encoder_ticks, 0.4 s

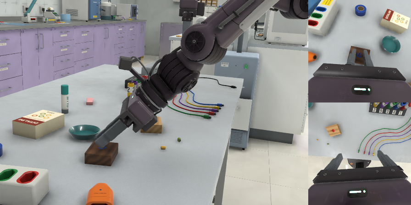R joints 25 -10 -16 79 -6 -106 25, 549 -49 223, 0 0 -100, 0 -100 0, 110. L joints 60 24 -120 38 -4 -15 -56, 699 311 45, 70 10 -71, 14 -99 0, 22. Torso joints 930. Camera 532 974 313, 9 -96 -26, -99 -11 5
2336,1938,1862,2950,1980,840,2328,110,2729,2319,678,2481,2002,1876,1411,22,930

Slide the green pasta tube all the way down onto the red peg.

2336,1937,1863,2952,1980,838,2327,110,2844,2457,688,2750,1940,1813,1465,22,929
